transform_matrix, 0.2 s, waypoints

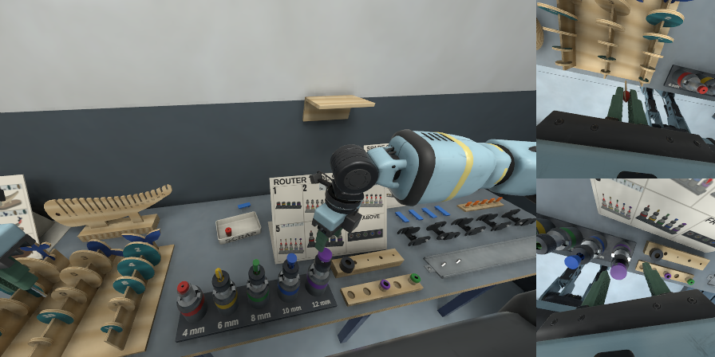R 350 -214 221, 0 1 -100, 48 -88 -1, 58. L 329 387 274, 0 1 -100, -1 -100 -1, 10. Base. Head -10 35. Camera 104 -16 605, 80 -15 -58, -18 -98 0
right matrix: 0.876 0.483 0.004 0.350 0.483 -0.876 0.010 -0.214 0.009 -0.007 -1.000 0.221; gripper: 0.058
left matrix: 1.000 -0.012 0.004 0.329 -0.012 -1.000 0.010 0.387 0.004 -0.010 -1.000 0.274; gripper: 0.010
base: 0.000 0.000 0.000
head: -0.179 0.620

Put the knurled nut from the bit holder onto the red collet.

right matrix: 0.886 0.464 0.003 0.350 0.464 -0.886 0.000 -0.267 0.003 0.001 -1.000 0.214
left matrix: 1.000 -0.010 0.005 0.329 -0.010 -1.000 0.008 0.387 0.005 -0.008 -1.000 0.274; gripper: 0.000
head: -0.175 0.620
